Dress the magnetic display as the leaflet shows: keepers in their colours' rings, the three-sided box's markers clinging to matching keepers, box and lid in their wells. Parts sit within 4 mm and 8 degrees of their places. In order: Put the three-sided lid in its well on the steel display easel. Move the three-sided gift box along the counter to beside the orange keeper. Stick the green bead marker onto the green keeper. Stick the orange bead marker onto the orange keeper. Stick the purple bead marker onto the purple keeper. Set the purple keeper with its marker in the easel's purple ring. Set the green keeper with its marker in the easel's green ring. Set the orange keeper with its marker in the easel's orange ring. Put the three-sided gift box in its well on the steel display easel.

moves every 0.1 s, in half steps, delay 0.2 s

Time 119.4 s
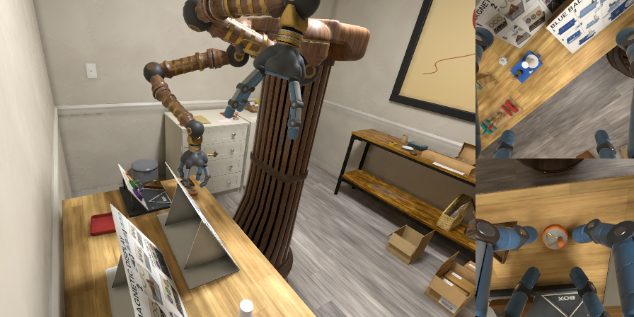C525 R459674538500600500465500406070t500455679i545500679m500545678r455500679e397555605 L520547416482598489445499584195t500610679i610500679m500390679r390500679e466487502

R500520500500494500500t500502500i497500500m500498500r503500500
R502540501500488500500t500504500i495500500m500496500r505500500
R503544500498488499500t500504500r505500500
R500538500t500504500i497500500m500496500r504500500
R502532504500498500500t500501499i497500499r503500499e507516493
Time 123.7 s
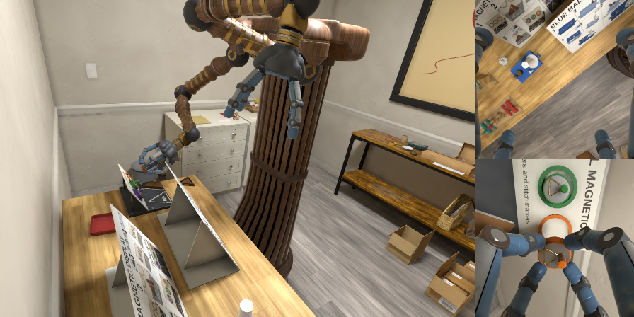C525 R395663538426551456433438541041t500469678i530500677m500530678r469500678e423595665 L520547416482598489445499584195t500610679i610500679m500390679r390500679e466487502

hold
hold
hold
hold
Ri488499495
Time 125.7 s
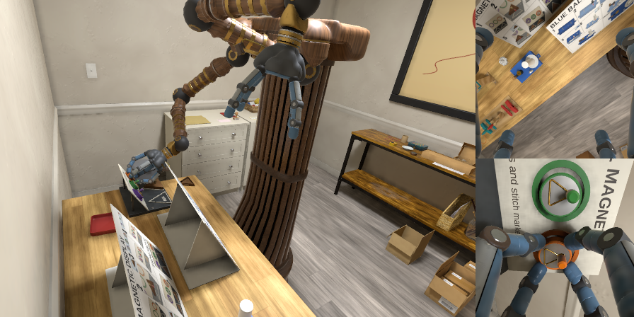C525 R386670533426550455434435536041t500470678i531500678m500530678r470500677e421595659 L520547416482598489445499584195t500610679i610500679m500390679r390500679e466487502

R508502503e495496496
R508502503502500501500
Rm500487494r512498495
hold
R506502502
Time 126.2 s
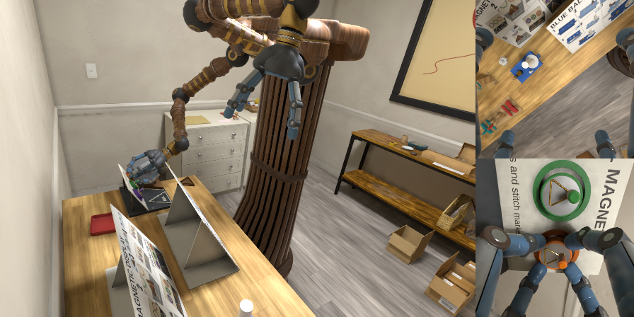C525 R386670533426550455434434536041t500470678i531501678m500531678r470501677e421595659 L520547415482598489445499584195t500610679i610500679m500390679r390500679e466487502

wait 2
Rt500506497i490498496m500490495r509499496
R504500501t500502499i497499499m500496499r503500499
R504498501t500499500i501500500m500501500r499500500
Rt500499500i501500500m500501500r499500500
R504498501t500498500i502500500m500502500r498500500
R504498501t500498500i502500500m500502500r498500500
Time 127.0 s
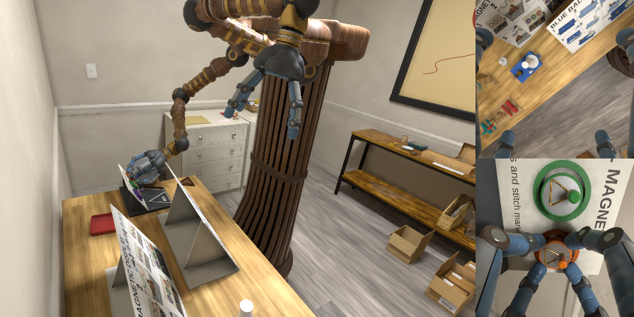C525 R387670533426550455434434536044t500468678i532501678m500532678r468501678e421595659 L520547416482598489445499584195t500610679i610500679m500390679r390500679e466487502

Rt500497500i502500500m500502500r498500500
hold
Rt500498500i502500500m500502500r498500500
Rr498500500
Rt500498500i502499500r498499500
Rt500499501r498499501
R503498502t500499501
R503496502m500501500
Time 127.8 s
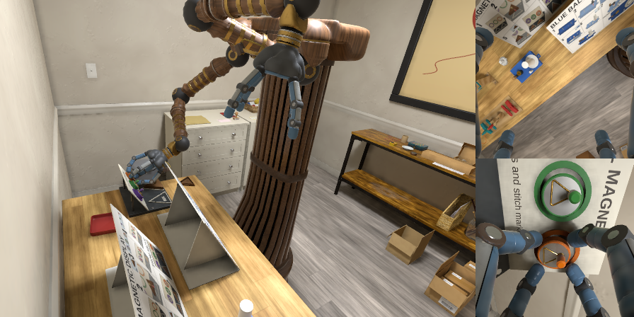C525 R387670533426550455434434536053t500464678i536500678m500536679r464500678e421595659 L520547416482598489445499584195t500610679i610500679m500390679r390500679e466487502

hold
hold
hold
R498496499494502495500
R494492498487506493500
R494490498491506496500
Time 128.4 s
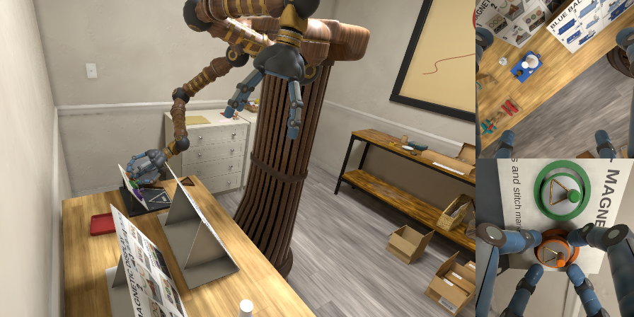C525 R387670533426550455434434536055t500463679i537500678m500537679r463500679e421595659 L520547416482598489445499584195t500610679i610500679m500390679r390500679e466487502

R497490498
R500490497
R500492497
Rr501501499
hold
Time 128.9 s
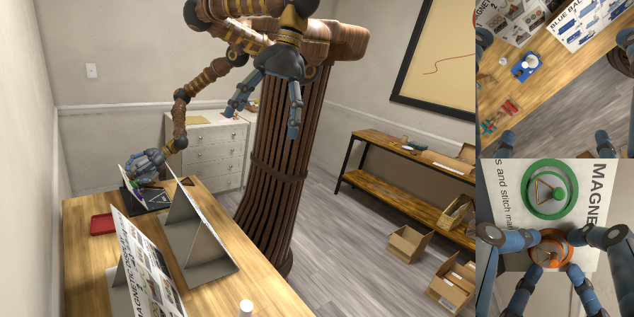C525 R386668532426550455433439542057t500461680i537500678m500537679r461499680e422596661 L520547416482598489445499584195t500610679i610500679m500390679r390500679e466487502

R500496500t500503498r503502499
Rt500504498
Rr504501499
R500496500t500503499m500499500
R500494500t500506498i495500498m500495498r507500497
R498492499t500509497i491500497m500490497r511500496
Rt500510496i490500496m500490496r513500495
R498492499i494500498r511500496
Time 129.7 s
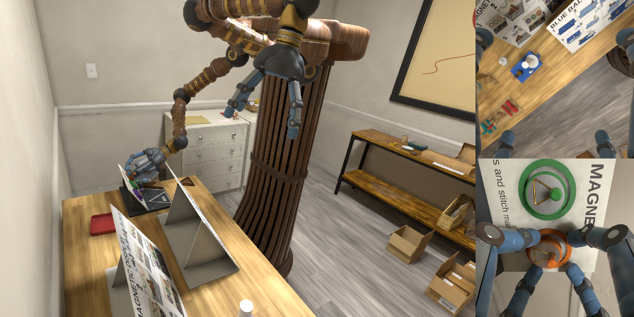C525 R385667532426550455433439542052t500461679i533500677m500532677r462500679e422596661 L520547416482598489445499584195t500610679i610500679m500390679r390500679e466487502

R498490499t500507498i499500500m499500500r509499497
Rt500505498i503500502m500504502r507498498
R498490499t500504498i505500502m500505502r505498498
Rt500504499i505500502m500505502r504499499
R501494498t500504499i505500502m500504502r503500499
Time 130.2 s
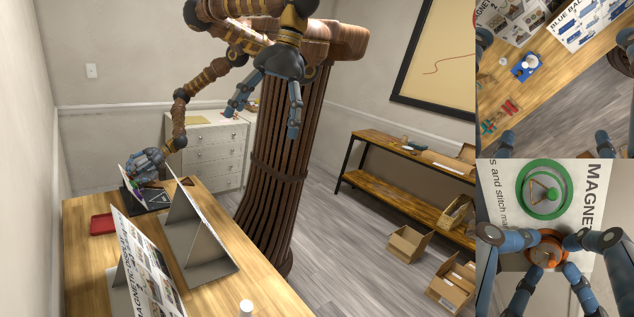C525 R385666532426550455433439542050t500460679i530500676m500530676r462500679e422595661 L520547416482598489445499584195t500610679i610500679m500390679r390500679e466487502

Rt500506498i501500500m500501500r506500498
hold
Rr505500498
Rr506500498
R503498500t500507497i498500499m500498499r508500497
R506508502t500508497i497500499m500497499r509500497e499502494
R513516507i497500499m500497499r509499497e501504496
R517510510t500507498i496500499m500496499r509497497
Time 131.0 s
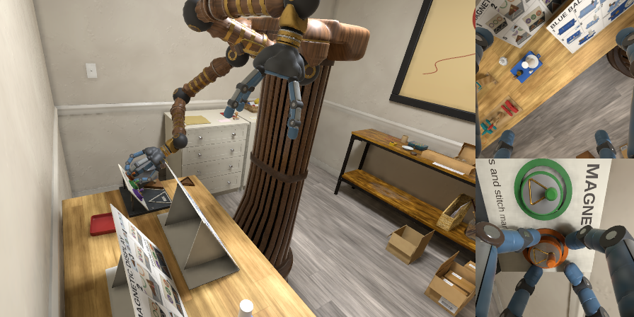C525 R385666532426550455433439541052t500461679i532500677m500532677r461500679e422595661 L520547416482598489445499584195t500610679i610500679m500390679r390500679e466487502

R519500511i498500500m500498500
R527488514t500501500i499500500m500500501r501499500
R530480517t500494502i509500503m500509503r492501503
R521484512t500494502r492501503
R509494504
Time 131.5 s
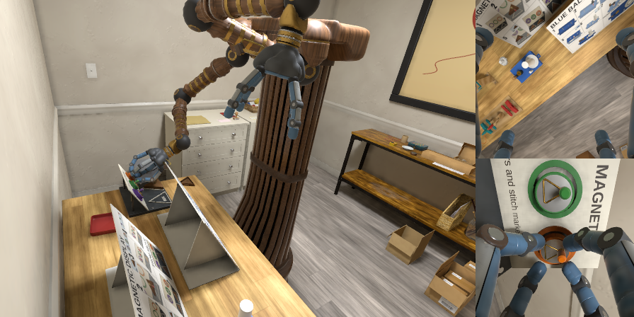C525 R390667535426550455433439542041t500468677i529500676m500529676r470499676e423596663 L520547416482598489445499584195t500610679i610500679m500390679r390500679e466487502

hold
hold
R523486512500500497500t500496500i504500500m500505500r495500500
R547472524501502491500t500490500i510500500m500510500r490500500
R568462532502508477500t500486500i515500500m500515500r485500500e504492522
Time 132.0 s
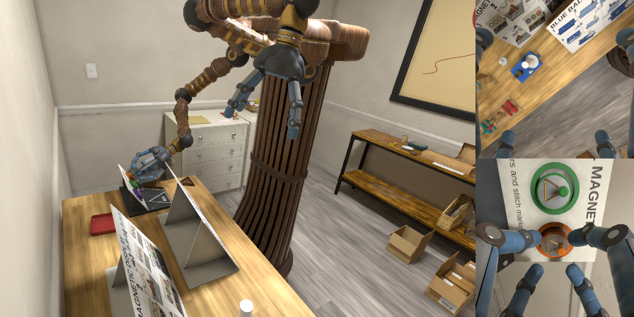C525 R392666536426550455433439542055t500462679i537500679m500537678r463500679e424596665 L520547415482598489445499584195t500610679i610500679m500390679r390500679e466487502

R580462536504514464500t500487500i514500500m500514500r487500500e504494518
R583470535508516454500e511504513
R583482533510518453500i504500500e514514505
R580494533512520452500e518522496
R577500534514520453500e521528491
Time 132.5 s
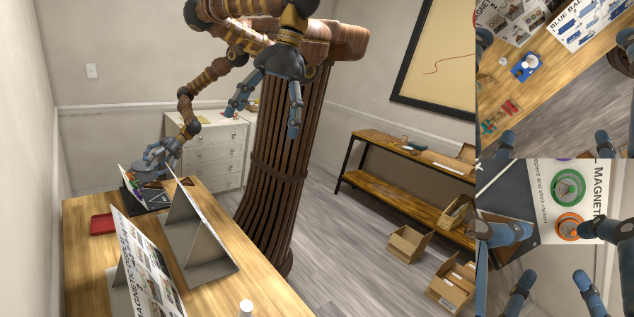C525 R412658545441572464422459547089t500446679i554500679m500554679r446500679e427596671 L520547416482598489445499584195t500610679i610500679m500390679r390500679e466487502

R575506532516520455500e525534486
R575510532518522454500e528538481
R574514531520522455500e532540476
R569520528520520455500e534542473
R561536525521518458500e534540473
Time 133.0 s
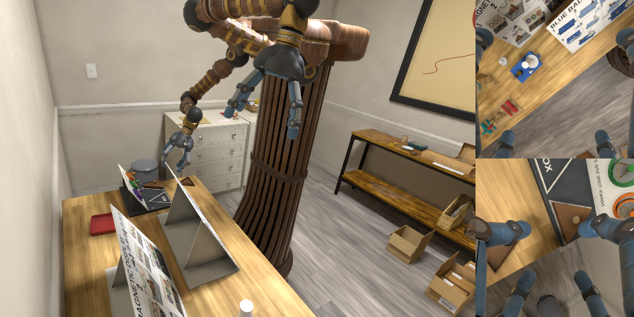C525 R433660555471594483420486559090t500445679i555500679m500555679r446500679e434604668 L520547416482598489445499584195t500610679i610500679m500390679r390500679e466487502

R552552520520516465500e532534476
R532554513514512478500
R515546506505506489500
R505526504
hold
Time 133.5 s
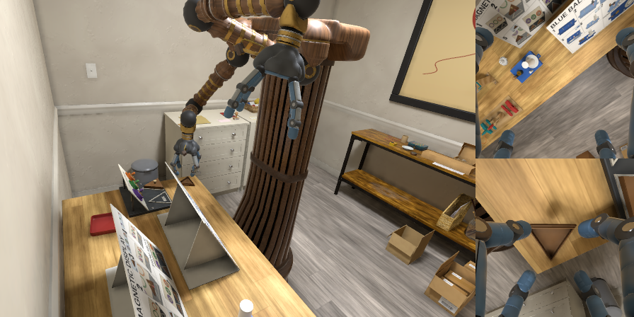C525 R446671560498600499427499568090t500445679i555500679m500555679r446500679e441611664 L520547415482598489445499584195t500610679i610500679m500390679r390500679e466487502

hold
hold
R503520500t500505500i495500500m500496500r505500500
R503540500502498501500
R502544501t500505500i495500500m500496500r505500500
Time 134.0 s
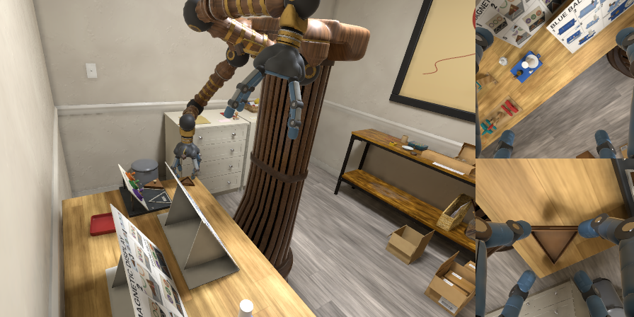C525 R447676561500600500427500569088t500446679i554500679m500554678r447500679e442612665 L520547416482598489445499584195t500610679i610500679m500390679r390500679e466487502

R501538498t500501500i498500500m500499500r502500500
R502532501t500504499i493500498m500494499r507500498
R502526501t500501500i499500500m500499500r501500500
R502514501t500504499i495500499m500495499r505500499
Rt500499501i502500501m500500501r497500501
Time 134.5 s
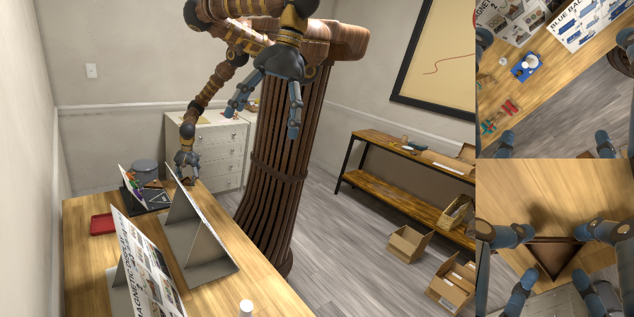C525 R446686561500600501427499568077t500452678i547500678m500549678r454500678e444613664 L520547416482598489445499584195t500610679i610500679m500390679r390500679e466487502

hold
Ri503500501
Rt500503500i498500500m500498500r502500500
Rt500505500i495500500m500495500r505500500
Rt500505500m500495500
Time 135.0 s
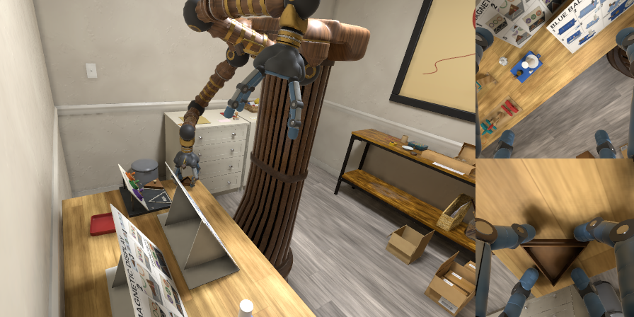C525 R446687561500600501427499568077t500452679i548500679m500548679r452500679e444613664 L520547416482598489445499584195t500610679i610500679m500390679r390500679e466487502

Rt500505500i496500500m500495500r504500500
Rt500505500i495500500m500495500r505500500
Rt500505500m500495500
Rt500505500i495500500m500495500r505500500
Rt500501500i495500500m500499500r500501500
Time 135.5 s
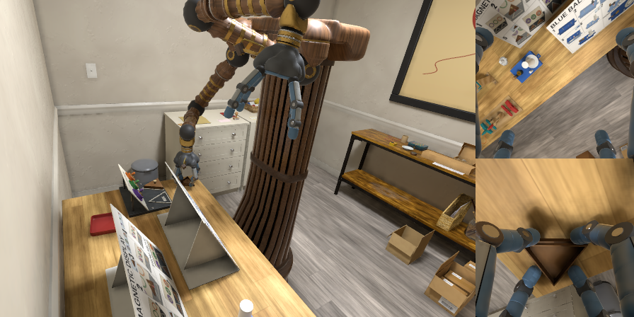C525 R446687561500600501427499568060t500461679i540500679m500540679r459500679e444613664 L520547416482598489445499584195t500610679i610500679m500390679r390500679e466487502

Ri495500500
Rt500502499i499500500m500498499r502500499
Rt500506498i496500498m500493498r507500498
Rt500507498i493500497m500490497r510500497
hold
Ri493501497m500490496r509500497
Rt500506498i493501497m500489496r510500497
Rt500507497i492502497m500488495r511500496
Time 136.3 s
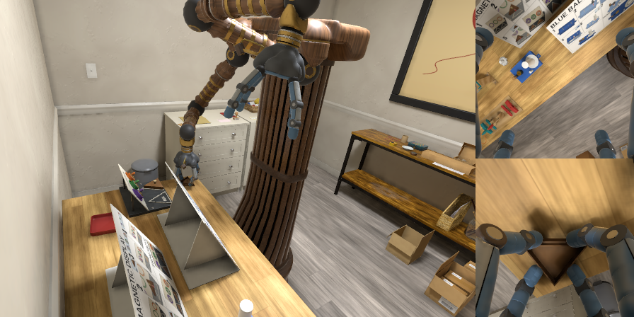C525 R446687561500600500427499568055t500464679i535499678m500539679r461500679e444613664 L520547416482598489445499584195t500610679i610500679m500390679r390500679e466487502

Ri491502496m499487495r513500495
R502494501
R502468501e490496497
R501436498498498499500e482490494
R499410487497484498500t500507497i492504497
R498398476497468498500
R495410466495456496500
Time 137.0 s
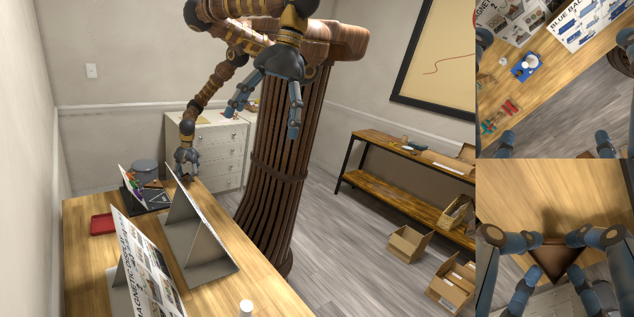C525 R446675560500600499424501564054t500465678i534498677m500539679r461500678e440611664 L520547416482598489445499584195t500610679i610500679m500390679r390500679e466487502

R492430460492446497500
R489448460494442498500e437458464
R489458465494442501500e439454465
R488468472496444502500i493505498e445456470
R488476476496444502500e450454474
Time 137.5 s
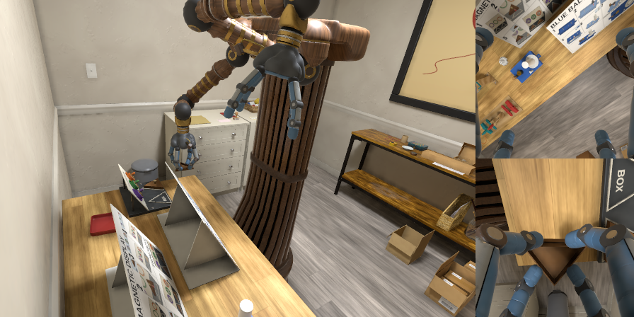C525 R444658551503600495404504526054t500465678i534499677m500539679r461500678e429604657 L520547415482598489445499584195t500610679i610500679m500390679r390500679e466487502

R488484479496444505500e452452475
R486490482498444506500
R486496482501444506500
R485498479501444506500
R483504473501444506500
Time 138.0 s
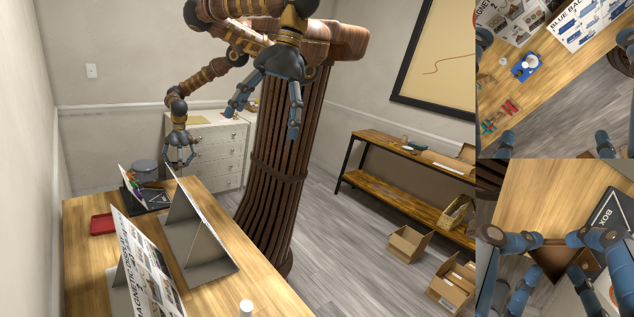C525 R440653544502600495404501473054t500465678i534499678m500539679r461500678e415591650 L520547416482598489445499584195t500610679i610500679m500390679r390500679e466487502

R483510465501444506500e465456453
R480516456502444504500
R479522448502442504500
R477528436502442501500
R477538429502444501500t500505498i494506497r513501495
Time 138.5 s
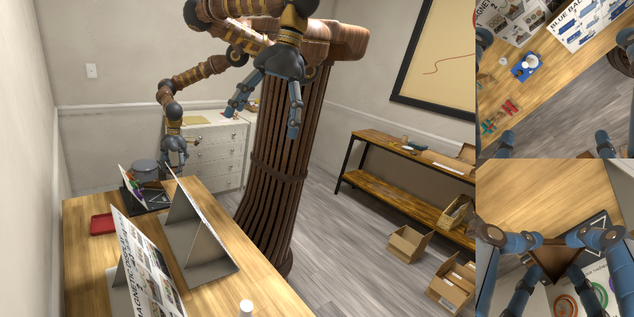C525 R434656535500600498432498427053t500466678i534499678m500539679r461500678e405580638 L520547416482598489445499584195t500610679i610500679m500390679r390500679e466487502

R477554426502448501500e495486418
R478566435500454500500e504496424
R486566458499470502500e511510451
R496554485499486502500e514520478
R501530498e509514494
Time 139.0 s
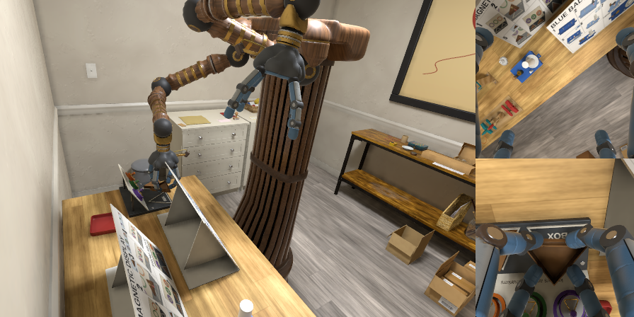C525 R427672516500600500475500403054t500466678i534499678m500539679r461500678e403576614 L520547415482598489445499584195t500610679i610500679m500390679r390500679e466487502

hold
R502500504497500500500
Ri494505498m499486495r513502495
R502500501500500500500
R503510502502500497500
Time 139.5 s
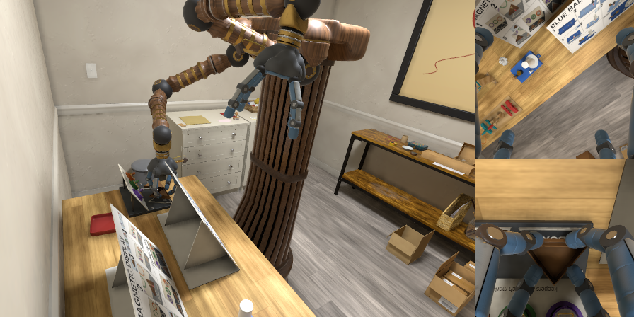C525 R427676516500600499477499403054t500466678i534499678m500539679r461500678e404578614 L520547416482598489445499584195t500610679i610500679m500390679r390500679e466487502

R506520505504498491500
R506522505
R503516502502500497500
R500512503
R500510500
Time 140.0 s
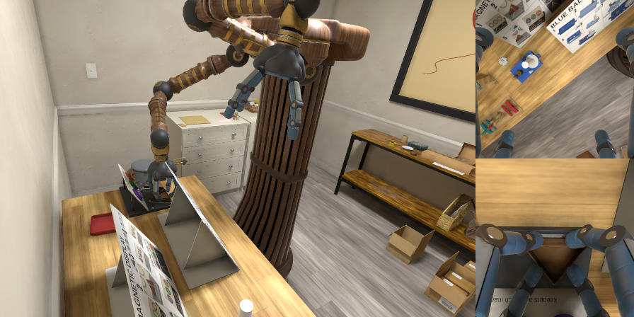C525 R428681516505600502478503402054t500466678i534499678m500539679r461500678e406580613 L520547415482598489445499584195t500610679i610500679m500390679r390500679e466487502

R498506499
R497504498
R495504496499500502500t500504499r512503496
R494504498498500503500
R498504499496500505500
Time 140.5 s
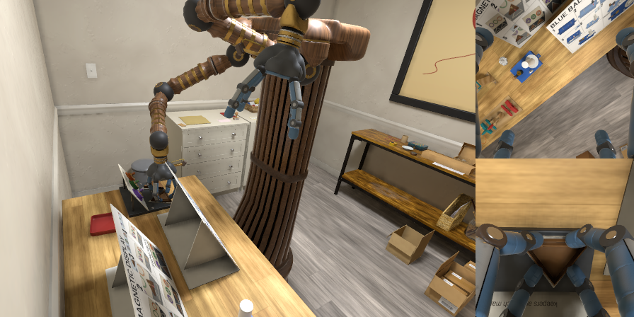C525 R427682516504600502478503402054t500465678i534499678m500539679r462500678e406581612 L520547416482598489445499584195t500610679i610500679m500390679r390500679e466487502

R502502501496500505500
R505502504496500505500
R508502503
hold
hold
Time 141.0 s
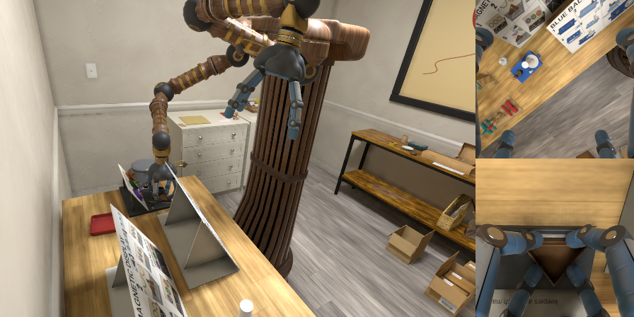C525 R427683516500600499478499402053t500466678i534499678m500538679r461500678e406581614 L520547416482598489445499584195t500610679i610500679m500390679r390500679e466487502

R503502502
hold
R502498501
hold
Rt500504498m498486494r513504495
hold
Ri495504498m499488495r511503496
R502500501t500501499i498502499m499495498r505501498
R503502502t500499500i501500500m500500501r499500500
Rt500499500m500501500
Rt500498500i502500500m500502500r498500500
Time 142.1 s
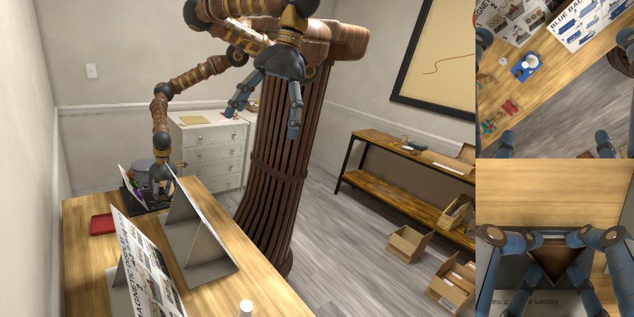C525 R427683516501600499478499402055t500465678i534499678m500539679r461500678e406581614 L520547415482598489445499584195t500610679i610500679m500390679r390500679e466487502

Rt500498500i503500500m500503500r498500500
Rt500494500i506500500m500505500r495500500
Rt500486501i512501501m500510500r488500501
Rt500479501i516501501m500513500r480500501
Rt500481500i519501500m500516500r479500500
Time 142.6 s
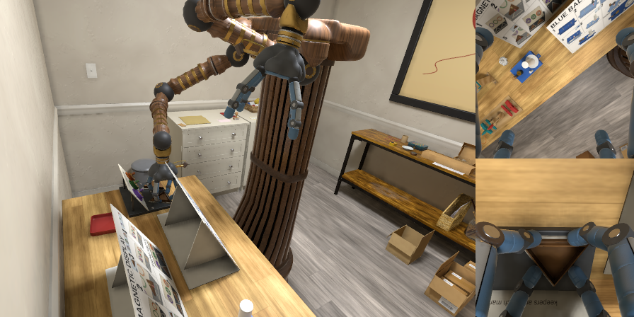C525 R427683516501600499478499402064t500460678i539499678m500544679r458500678e406581614 L520547415482598489445499584195t500610679i610500679m500390679r390500679e466487502

Rt500485500i519500500m500517500r483500500
Rt500487500i517500500m500516500r486500500
Rt500492500m500510500r493500500
Rr498500500
hold
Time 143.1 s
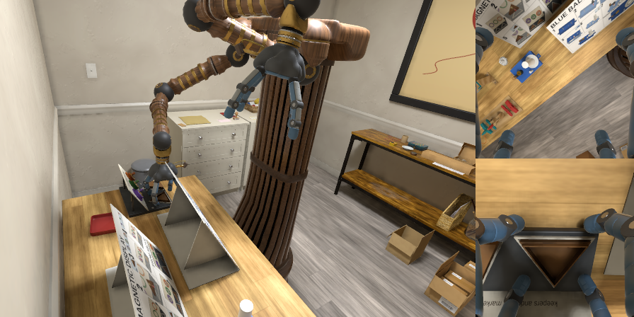C525 R427683516501600499478499402115t500433679i566500679m500567679r430500679e407581614 L520547415482598489445499584195t500610679i610500679m500390679r390500679e466487502

R502498501
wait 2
R502496501
R502476501
R503452502499500502500
R507436515495500506500
R512430531491500513500e481472540
R522438551483500520500e483476564
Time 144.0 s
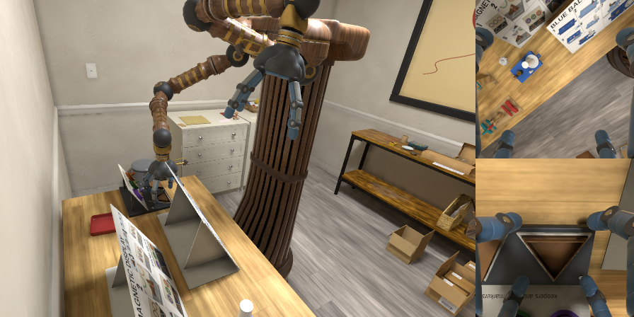C525 R428676516500600498478498402119t500431679i569500679m500570679r430500679e404578617 L520547415482598489445499584195t500610679i610500679m500390679r390500679e466487502

R530446568478500526500e490486582
R534452576474500528500e499496590
R534454576474500528500e505500588
R534456576474500528500e510500581
R532458575476502530500e512502575
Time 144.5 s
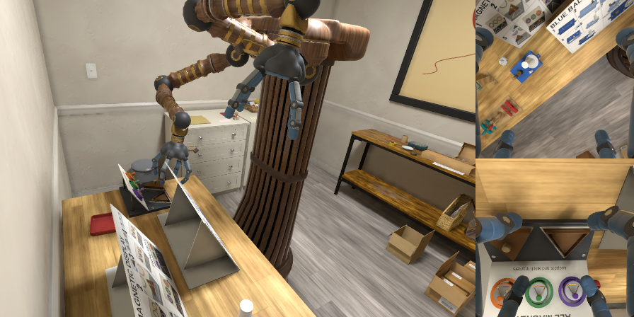C525 R433660531478595479481475405120t500431679i569500679m500570679r430500679e403575639 L520547416482598489445499584195t500610679i610500679m500390679r390500679e466487501

R527464564480502525500e512502558
R523472546484500518500
R513486527492500511500
R506496509
hold
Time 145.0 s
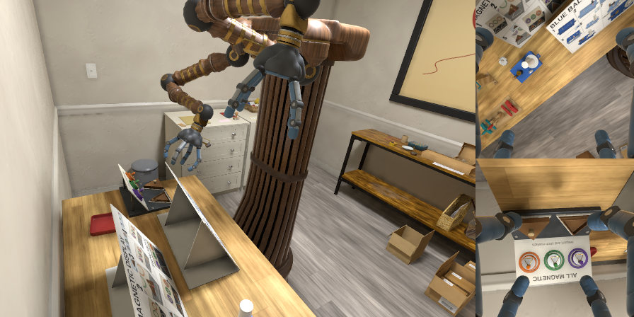C525 R440650547458583462488453412120t500431679i569500679m500570679r430500679e406575654 L520547416482598489445499584195t500610679i610500679m500390679r390500679e466487501

R503500500
hold
hold
hold
hold
